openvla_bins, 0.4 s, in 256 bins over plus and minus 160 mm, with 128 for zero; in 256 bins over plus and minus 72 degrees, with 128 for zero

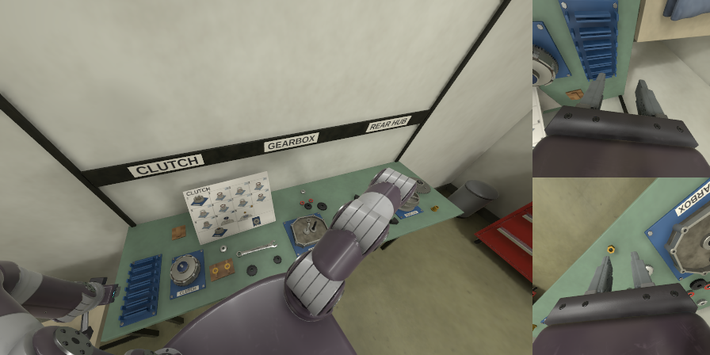R 433 278 863, -1 69 72, -97 -18 16, 34. L -539 385 594, -40 44 81, -92 -12 -38, 54. Base. Camera 902, 0 -69 -72

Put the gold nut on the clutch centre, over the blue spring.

136 138 135 127 129 130 93 128 128 128 128 128 128 147 128 128 128
